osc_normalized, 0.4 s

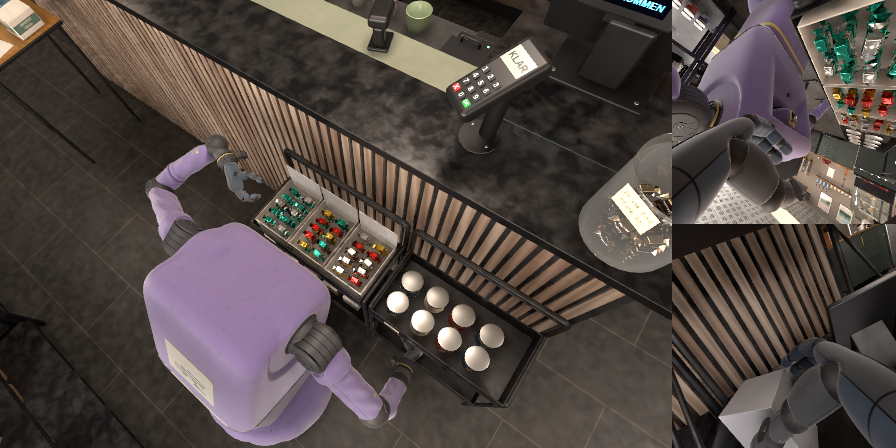R 471 -411 318, 64 68 -36, 74 -67 5, 83, tips 17 -10 105, 26 90 107, 7 90 107. L 454 197 857, 22 -96 17, 84 28 47, 34, tips 17 -16 105, 26 -65 107, 7 -65 107. Camera 189 -451 1889, 27 32 -91, 61 -79 -10

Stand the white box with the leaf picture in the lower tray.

[-0.475, -0.088, 0.248, 0.021, -0.040, 0.014, -1.00, 0.000, 0.000, 0.000, 0.000, 0.000, 0.000, 0.000, 0.000, 0.000, 0.000, 0.000, 0.000, 0.000, 0.000, 0.000, 0.18, 0.000, 0.000, 0.000, 0.000, 0.000, 0.000, 0.000, 0.000, 0.000]
